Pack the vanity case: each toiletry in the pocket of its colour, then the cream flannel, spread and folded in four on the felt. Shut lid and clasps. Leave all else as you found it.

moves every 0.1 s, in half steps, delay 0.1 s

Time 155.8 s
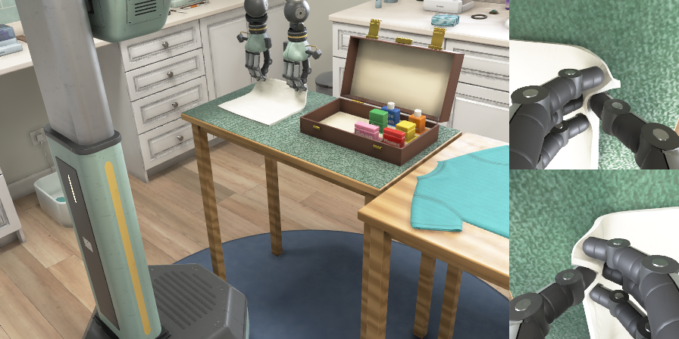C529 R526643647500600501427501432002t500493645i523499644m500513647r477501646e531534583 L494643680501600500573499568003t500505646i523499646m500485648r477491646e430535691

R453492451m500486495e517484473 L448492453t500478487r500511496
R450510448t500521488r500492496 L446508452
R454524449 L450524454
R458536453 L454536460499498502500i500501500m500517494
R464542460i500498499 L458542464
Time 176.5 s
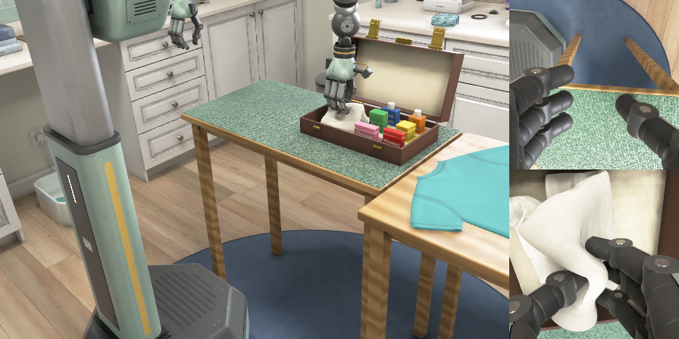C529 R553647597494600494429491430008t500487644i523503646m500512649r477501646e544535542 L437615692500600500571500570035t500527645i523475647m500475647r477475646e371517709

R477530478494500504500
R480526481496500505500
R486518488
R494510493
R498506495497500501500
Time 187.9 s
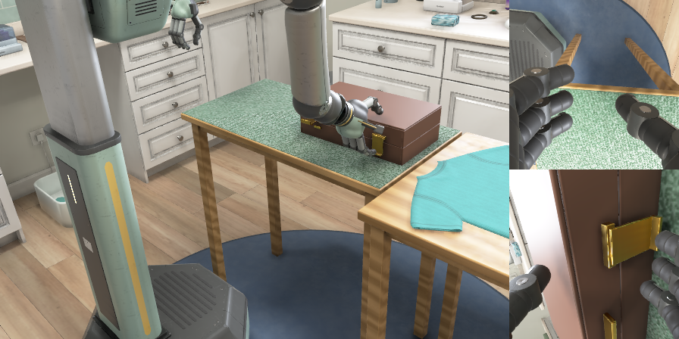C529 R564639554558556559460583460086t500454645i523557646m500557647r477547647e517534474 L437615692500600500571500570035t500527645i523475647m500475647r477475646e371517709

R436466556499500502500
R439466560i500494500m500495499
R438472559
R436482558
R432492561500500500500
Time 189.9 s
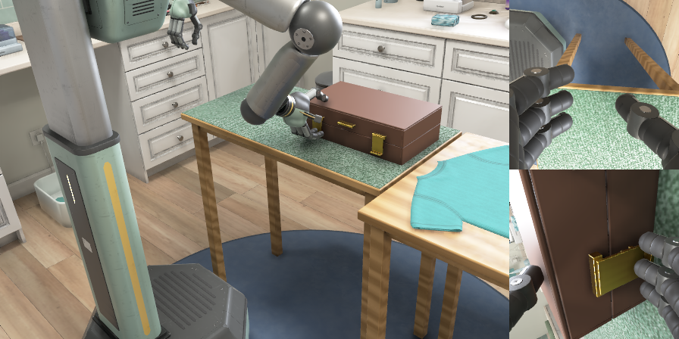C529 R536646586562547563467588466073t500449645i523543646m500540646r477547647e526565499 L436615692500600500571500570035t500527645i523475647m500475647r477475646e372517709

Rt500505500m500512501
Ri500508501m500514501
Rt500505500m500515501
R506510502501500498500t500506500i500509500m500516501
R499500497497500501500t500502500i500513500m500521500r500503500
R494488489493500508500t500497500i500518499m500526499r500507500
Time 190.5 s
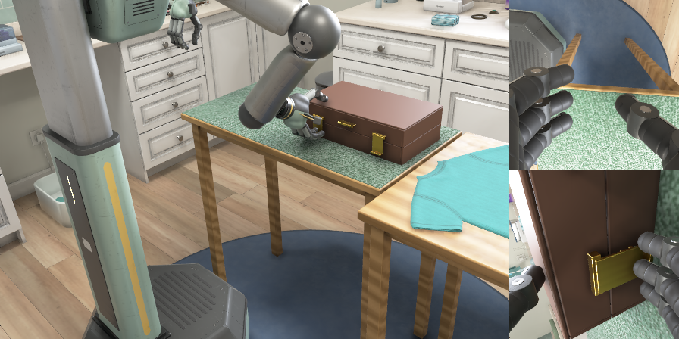C529 R537646586562547562467588466073t500451645i523545647m500541646r477547647e526564498 L436615692500600500571500570035t500527645i523475647m500475647r477475646e372517709

R488470482482498519500t500490500i500520498m500530497r500510500
R488452482475498524500t500490500i500507499m500526496
R492452488478498522500t500492500i500499500m500501500r500505500
R499462493482498519500m500490502
R501472498485498516500i500496501m500488502
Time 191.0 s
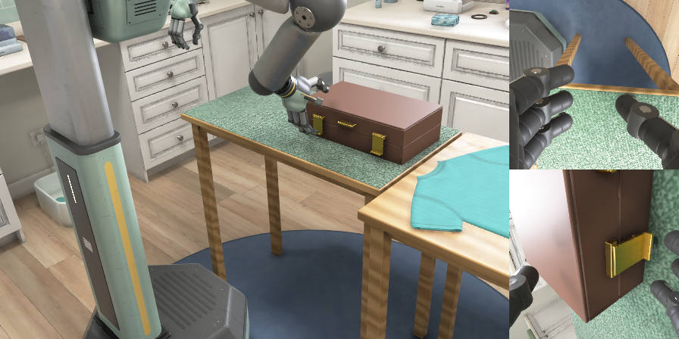C529 R535637583552568553452574452108t500443645i523561646m500568645r477557647e525544486 L437615692500600500571500570035t500527645i523475647m500475647r477475646e371517709

R503474499485498516500m500492501
R503476497483500515500
R505474493481500516500
R507474494481498516500
R507474494481498516500
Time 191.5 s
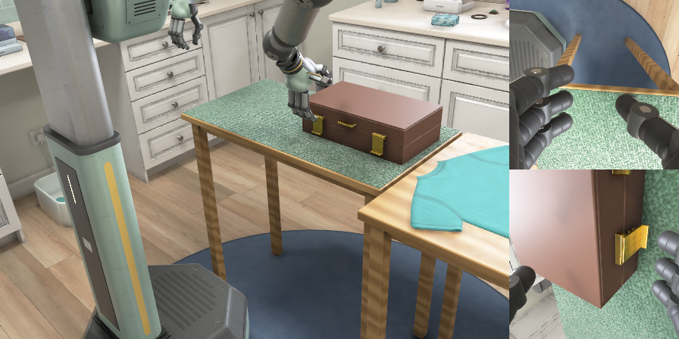C529 R536629582541581542443558442099t500441645i523558647m500558647r477558647e525537484 L437615692500600500571500570035t500527645i523475647m500475647r477475646e371517709

R507474494480500518500
R507474494480500518500
R506474496481500516500
R505476498483500515500
R501488498489500511500
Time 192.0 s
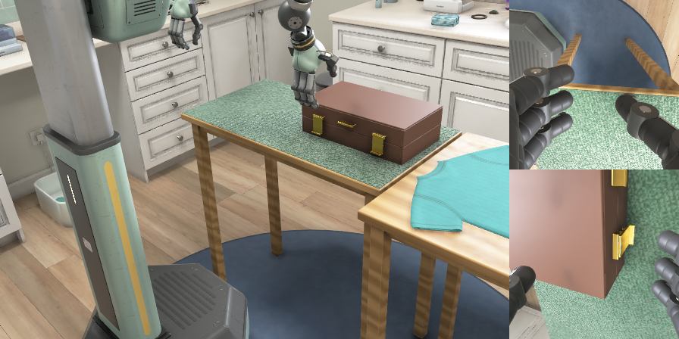C529 R538621581527592527435539434099t500441645i523558647m500558647r477558647e531535492 L437615692500600500571500570035t500527645i523475647m500475647r477475646e371517709

hold
hold
R498502499
hold
hold
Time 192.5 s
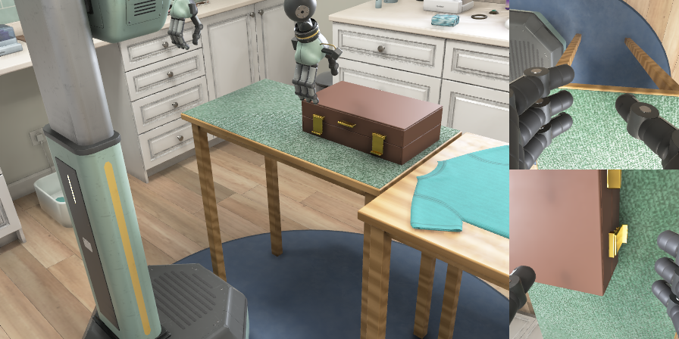C529 R539620581524594524434534433099t500441645i523558647m500558647r477558647e532534493 L437615692500600500571500570035t500527645i523475647m500475647r477475646e371517709

hold
hold
hold
hold
hold
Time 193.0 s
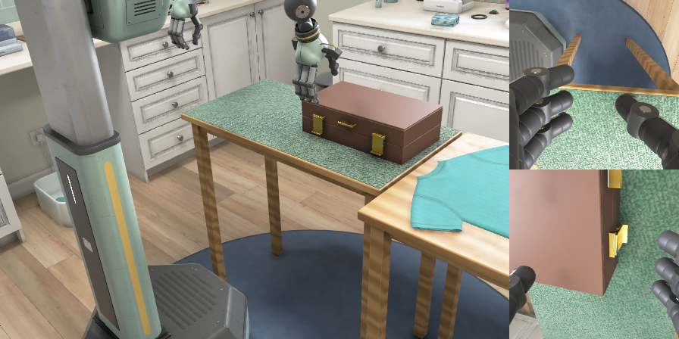C529 R539620581524594524434534433099t500441645i523558647m500558647r477558647e532534493 L437615692500600500571500570035t500527645i523475647m500475647r477475646e371517709

done
